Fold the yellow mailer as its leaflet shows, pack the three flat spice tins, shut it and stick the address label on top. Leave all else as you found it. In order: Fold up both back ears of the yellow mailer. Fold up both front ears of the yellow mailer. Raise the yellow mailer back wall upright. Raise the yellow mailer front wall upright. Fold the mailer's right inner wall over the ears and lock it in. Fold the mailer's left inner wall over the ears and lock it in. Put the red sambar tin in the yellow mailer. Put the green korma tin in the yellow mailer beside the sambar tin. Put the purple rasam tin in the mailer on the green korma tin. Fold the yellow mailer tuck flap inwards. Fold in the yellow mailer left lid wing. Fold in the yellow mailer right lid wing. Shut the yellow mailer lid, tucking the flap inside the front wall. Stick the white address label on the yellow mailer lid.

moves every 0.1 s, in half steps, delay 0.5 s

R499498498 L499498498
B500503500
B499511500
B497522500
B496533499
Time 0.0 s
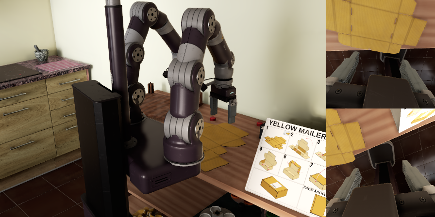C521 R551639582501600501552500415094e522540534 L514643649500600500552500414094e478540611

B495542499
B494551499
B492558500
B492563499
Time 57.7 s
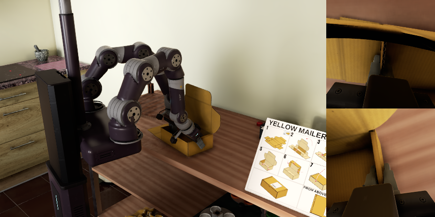C521 R538702648547582533555502416017e501587620 L506709691504600503552500414007e469592679

L500502500500500500500
hold
R497502499498500501504
hold
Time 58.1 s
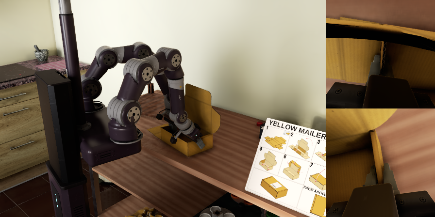C521 R538702648547582533555502416015e500587619 L505709691504600503552500414007e469592679

L499502498
R500502500497500499509
R503504501496500500500
R505506502494498501500
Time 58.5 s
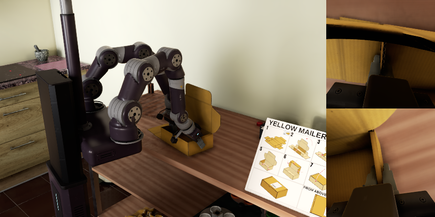C521 R538702649547582533555502416014e500587620 L506709692504600503552500415007e469592679

R505510502
R504514500
R502518499
R502524499499500498509
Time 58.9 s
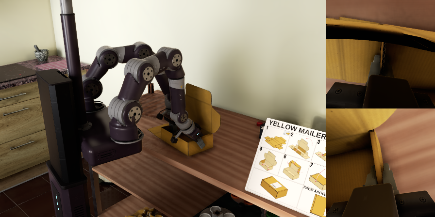C521 R539702649547582532555501416015e500587620 L506709692504600503552500415007e469592679

R502526499
R502524499
R501522497
R501522497
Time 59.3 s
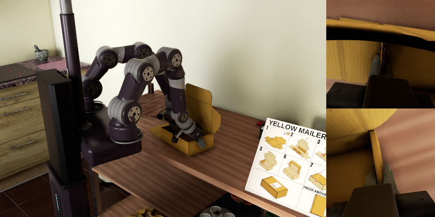C521 R539702649546583531556500417015e501587620 L506709692504600503552500415007e469592679

hold
hold
R502520499501502497490
hold
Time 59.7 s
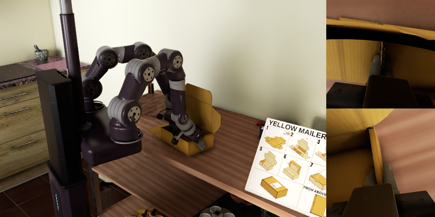C521 R539704649546583531556500417016e501589621 L506709692504600503552500415007e469592679

R502520499501500497493
R502520499501500497494
R502520499501500497494
R502520499501500497494
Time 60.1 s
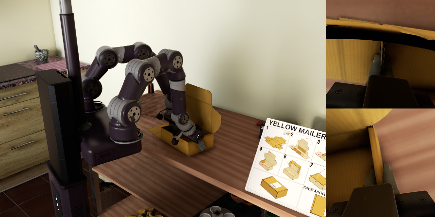C521 R539705649546584531556500417015e502589621 L506709692504600503552500415007e469592679

hold
hold
hold
R502520499501502497500
hold
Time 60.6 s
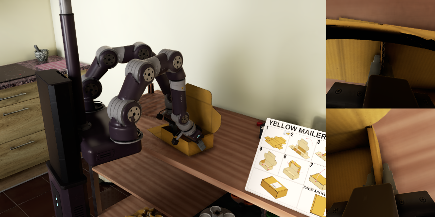C521 R539705649546584530556500417013e502589621 L506709691504600503552500415007e469592679

hold
hold
hold
hold
